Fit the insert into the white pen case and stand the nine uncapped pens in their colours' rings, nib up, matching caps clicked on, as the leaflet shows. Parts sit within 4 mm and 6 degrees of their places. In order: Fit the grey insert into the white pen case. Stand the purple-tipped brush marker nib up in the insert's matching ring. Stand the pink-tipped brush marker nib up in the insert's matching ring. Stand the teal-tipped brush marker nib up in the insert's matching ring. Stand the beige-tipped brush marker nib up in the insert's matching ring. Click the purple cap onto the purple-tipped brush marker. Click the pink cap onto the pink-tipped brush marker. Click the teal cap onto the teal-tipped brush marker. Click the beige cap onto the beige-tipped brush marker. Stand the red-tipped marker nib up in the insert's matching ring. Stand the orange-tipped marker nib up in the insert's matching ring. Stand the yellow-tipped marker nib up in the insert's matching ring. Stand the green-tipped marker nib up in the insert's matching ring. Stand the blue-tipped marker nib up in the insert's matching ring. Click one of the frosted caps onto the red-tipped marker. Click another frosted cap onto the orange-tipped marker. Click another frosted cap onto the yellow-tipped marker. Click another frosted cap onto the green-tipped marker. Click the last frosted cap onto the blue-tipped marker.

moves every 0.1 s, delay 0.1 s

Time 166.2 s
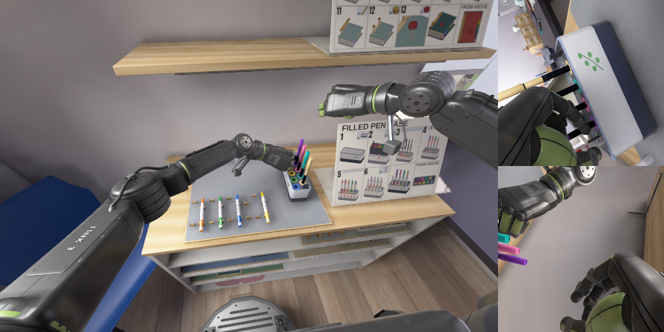C545 R561564373509559580401500512009t520527625i521561626m505539609r491534564l480535559e626551278 L535614375550547573424484563005t522470625i521437625m505463569r491466564l480464559e445574303

L466499482481491504500
L461502484477489505500
L457504485474487505500e474478500
L453505484471486506500e475478498
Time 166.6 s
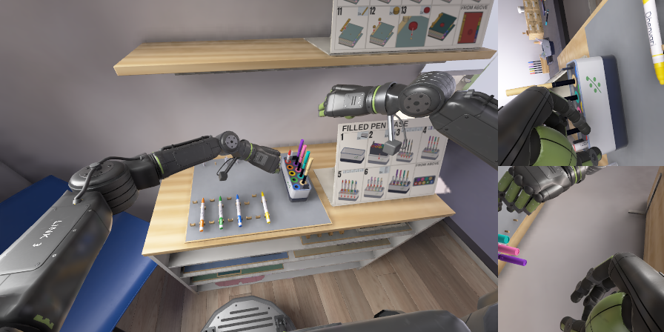C545 R561564373509559580401500512009t520527625i521561626m505539609r491534564l480535559e627551279 L520616368537569562416496554005t521470625i521437625m505463569r491466564l480464559e430567304

L452505484471486506500e478482497
L452505484471486506500e481488496
L453506484471486506500e483491495
L452507485471486506500e486494495
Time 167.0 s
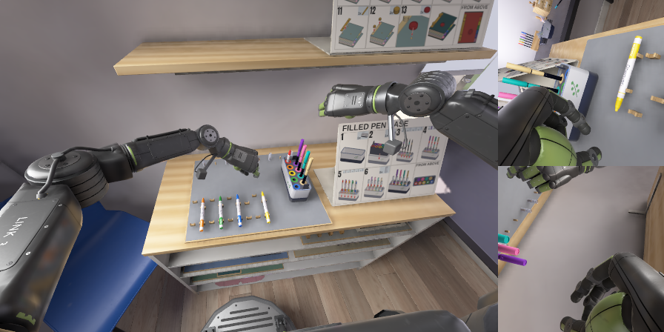C545 R561564373509559580401500512009t520527625i521561626m505539609r491534564l480535559e627551279 L499619360520592533406508534005t521470625i521437625m505463569r491466564l480464559e420559302

L452507485471486506500e488497495
L452507486471486506500e491499496
L452509485471486506500e493502497
L454507486473487506500e496504499
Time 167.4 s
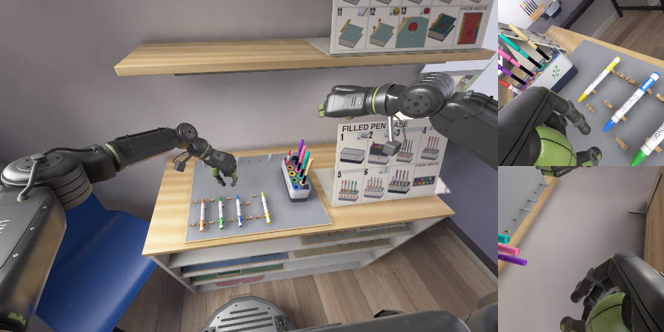C545 R561564373509559580401500512009t520527625i521561626m505539609r491534564l480535559e627551278 L479623352509599494401510509005t521470625i521437625m505463569r491466564l480464559e414557299

L459507488476489505500e498507497
L465507489479490504500e500513498
L471505491483492504500e501513498
L476505492486494504500e503509499
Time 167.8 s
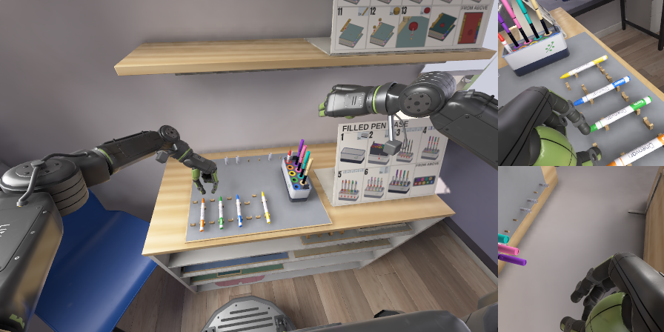C545 R561564373509559580401500512009t520527625i521561626m505539609r491534564l480535559e627551278 L462626346507592462401504490005t521470625i521437625m505463569r491466564l480464559e412560298

L486502495492496502500
hold
hold
hold
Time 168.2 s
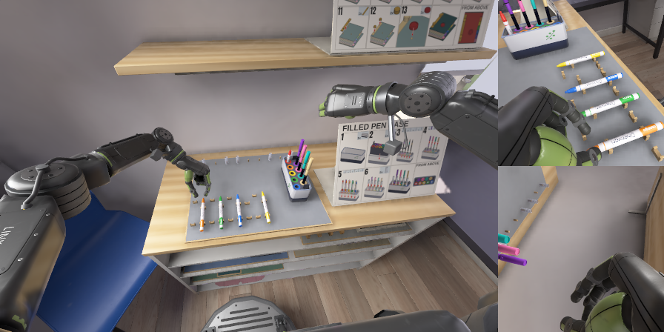C545 R561564373509559580401500512009t520527625i521561626m505539609r491534564l480535559e627551278 L457627344507588453401500485005t521470625i521437625m505463569r491466564l480464559e412562298

hold
hold
L500500499
hold
hold
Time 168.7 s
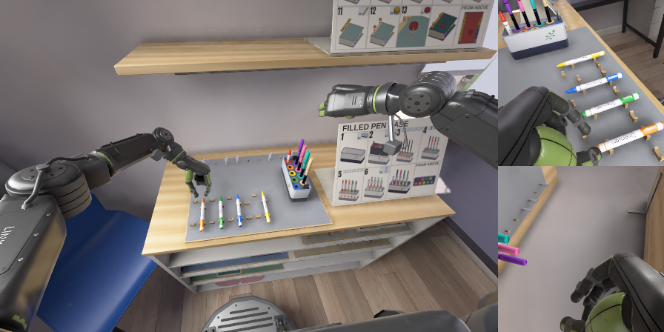C545 R561564373509559580401500512009t520527625i521561626m505539609r491534564l480535559e627551278 L457627344507588453401500485005t521470625i521437625m505463569r491466564l480464559e412562298

hold
L500506491
L501512482
L500516479
L500515481
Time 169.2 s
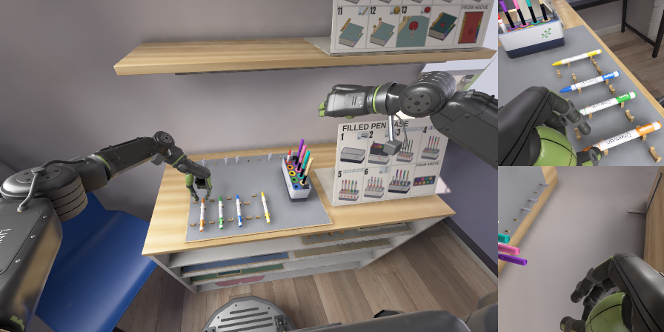C545 R561564373509559580401500512009t520527625i521561626m505539609r491534564l480535559e627551278 L458630341507588454401500485005t521470625i521437625m505463569r491466564l480464559e409563296

L501514486
L501511492
L500506496
hold
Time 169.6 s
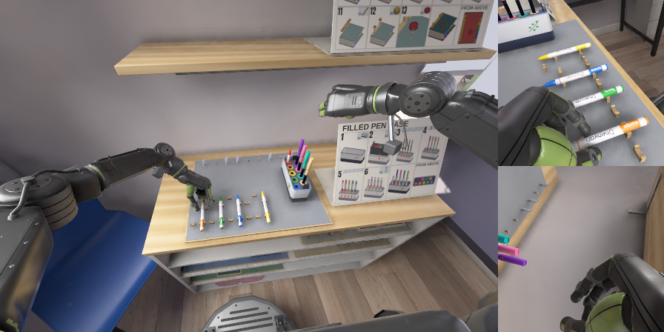C545 R561564373509559580401500512009t520527625i521561626m505539609r491534564l480535559e627551279 L459636335507588453401500485005t521470625i521437625m505463569r491466564l480464559e406566293

L499499499
hold
Lt499495500i500503500
Lt500490498i500506498
Lt501489498i500506498
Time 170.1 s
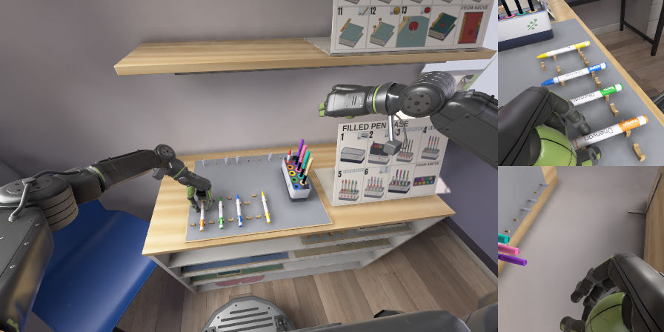C545 R561564373509559580401500512009t520527625i521561626m505539609r491534564l480535559e627551278 L459637335507588453401500485002t521467625i521439625m505463569r491466564l480464559e405567293

Lt501489497i500506498
Lt501488496i500506498
Lt502487496
hold
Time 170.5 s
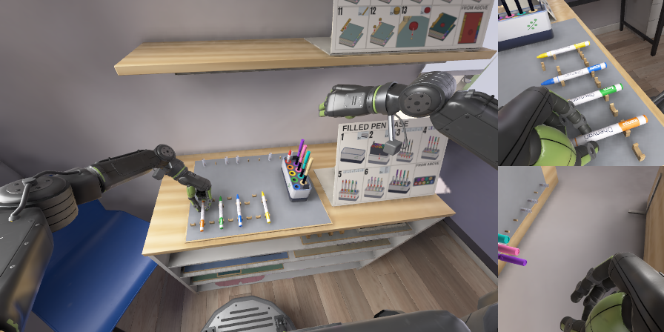C545 R561564373509559580401500512009t520527625i521561626m505539609r491534564l480535559e627551278 L459637335507588453401500485000t522462624i522440624m505463569r491466564l480464559e405567293

Lt502488496
Li500508497
hold
hold
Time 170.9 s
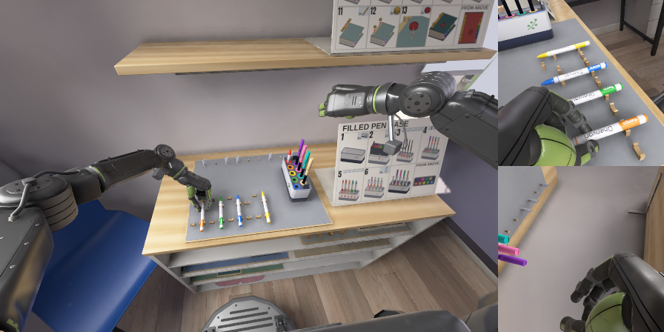C545 R562564373509559580401500512009t520527625i521561626m505539609r491534564l480535559e627551278 L458637335507588453401500485000t523461624i523440624m505463569r491466564l480464559e405567293

L499487499501500500500
L501475500502501499500e493484498
L511473504508503498500e495482500
L522478507513505496500e501488504
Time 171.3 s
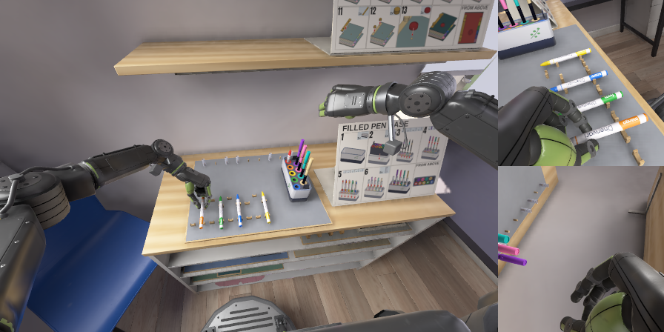C545 R561564373509559580401500512009t520527625i521561626m505539609r491534564l480535559e627551278 L459631336507590456401501486000t523460624i523439624m505463569r491466564l480464559e404564293

L529482510516507495500
L530483511517507495500
L530484510517507495500
L529484510517507495500
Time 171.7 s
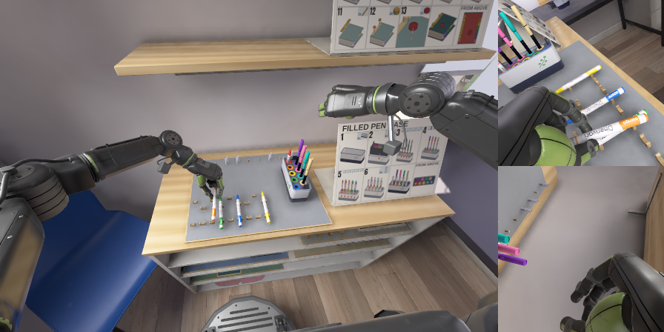C545 R561564373509559580401500512009t520527625i521561626m505539609r491534564l480535559e627551278 L472624341510597477400509497000t523460624i523439624m505463569r491466564l480464559e404560294

L529484510517507495500e507495504
L529484510517507495500e509495506
L529485510517507495500e509498505
L530486510517507494500e510501505
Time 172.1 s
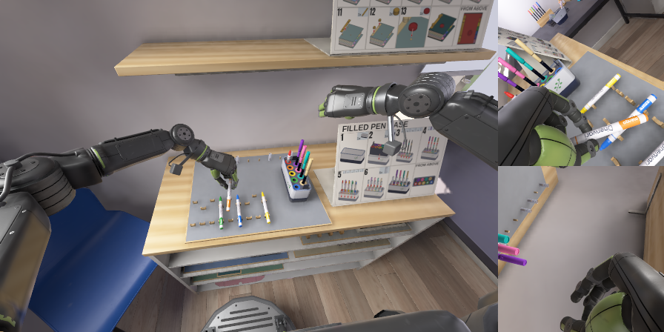C545 R561564373509559580401500512009t520527625i521561626m505539609r491534564l480535559e627551278 L484617347515599501402515511000t523460624i523439624m505463569r491466564l480464559e407557296

L529484510517507494500e511499506
L529485510517507495500
L529485510517507495500
L529486510517507495500
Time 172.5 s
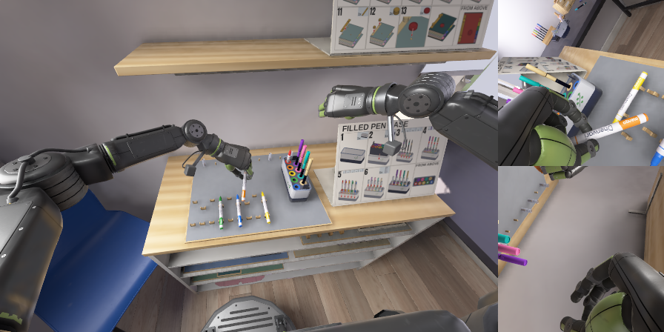C545 R561564373509559580401500512009t520527625i521561626m505539609r491534564l480535559e627551278 L498611353523594523405517526000t523460624i523439624m505463569r491466564l480464559e412557299

L528486510517506495500
L529486510517507495500
L529486511517507495500e516504505
L529485511517507495500e519505506
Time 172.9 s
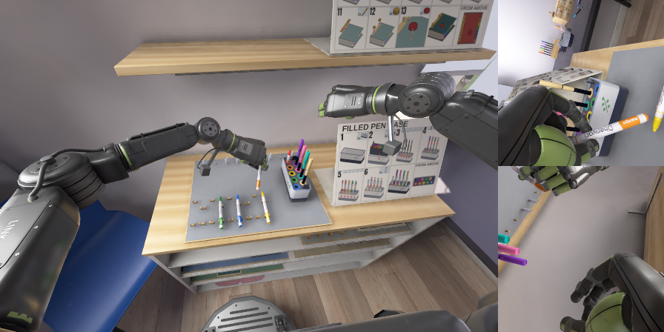C545 R561564373509559580401500512009t520527625i521561626m505539609r491534564l480535559e627551278 L511605359533584543409515540000t523460624i523439624m505463569r491466564l480464559e418559301

L528486511517507495500e519506505
L528486511517507494500
L528487511517507494500
L529486511517507495500
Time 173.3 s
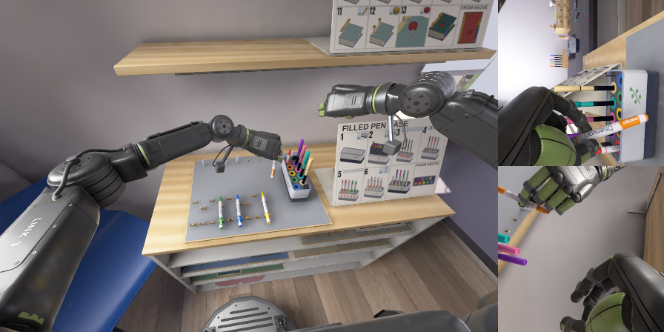C545 R561564373509559580401500512009t520527625i521561626m505539609r491534564l480535559e627551279 L524599366544569558415510552000t523460624i523439624m505463569r491466564l480464559e425562303

L529487511517506495500
L527489511516506495500
L520501508512505496500
L513511505508503498500e518513498
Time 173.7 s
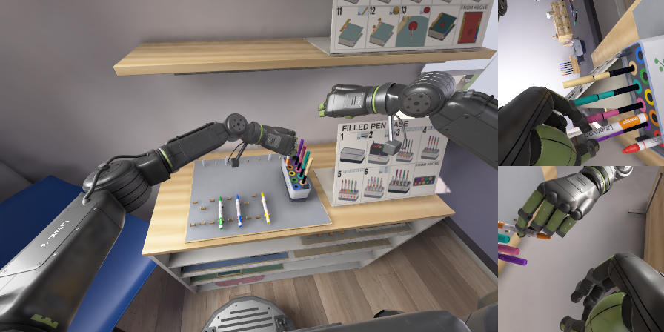C545 R561564373509559580401500512009t520527625i521561626m505539609r491534564l480535559e627551278 L536594371554550568421502561000t523460624i523439624m505463569r491466564l480464559e436567305

L505510501504501499500e509507499
hold
hold
hold
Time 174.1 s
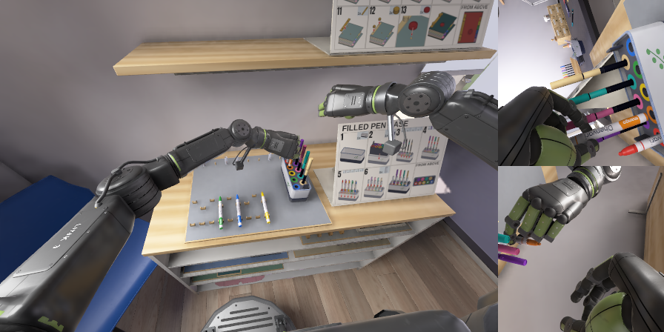C545 R561564373509559580401500512009t520527625i521561626m505539609r491534564l480535559e627551279 L539598372556546569422500563000t523460624i523439624m505463569r491466564l480464559e440571304

hold
L500499499
L500500499
L501502499
L501503499
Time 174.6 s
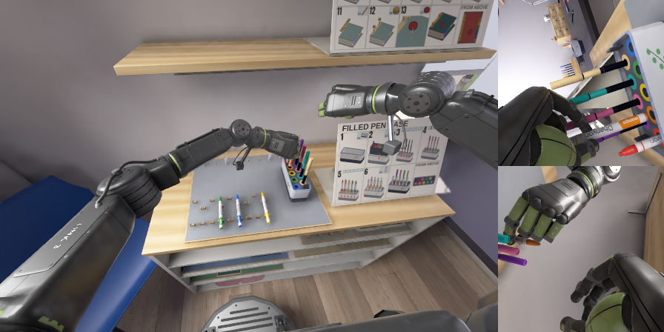C545 R561564373509559580401500512009t520527625i521561626m505539609r491534564l480535559e627551279 L539598372556546569422500563000t523460624i523439624m505463569r491466564l480464559e440571304

L501504499
L500504500
L500504499
L499504499
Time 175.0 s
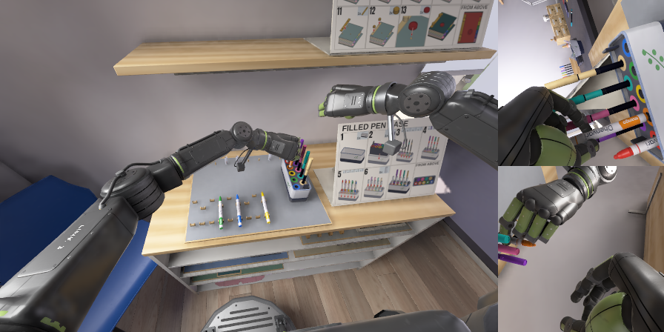C545 R561564373509559580401500512009t520527625i521561626m505539609r491534564l480535559e627551279 L540600373556546569422500563000t523460624i523439624m505463569r491466564l480464559e442572304

L499503499
L499502499
hold
hold
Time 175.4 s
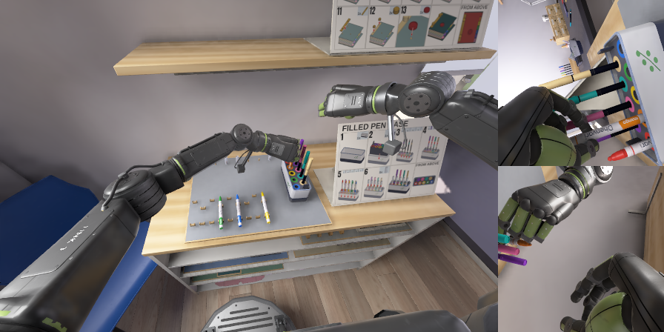C545 R561564373509559580401500512009t520527625i521561626m505539609r491534564l480535559e627551279 L540602373556546569422500563000t523460624i523439624m505463569r491466564l480464559e442573303

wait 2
L499498498
hold
L498498498
hold
L499498499
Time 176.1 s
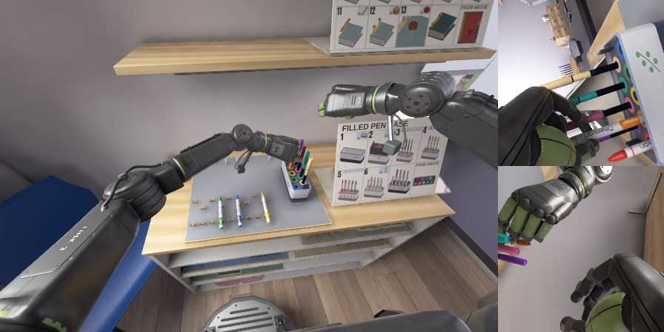C545 R561564373509559580401500512009t520527625i521561626m505539609r491534564l480535559e627551279 L540602373556546569422500563000t523460624i523439624m505463569r491466564l480464559e442573303

hold
L499501499
L498509499500500499500
L498518499499500498500e505509497
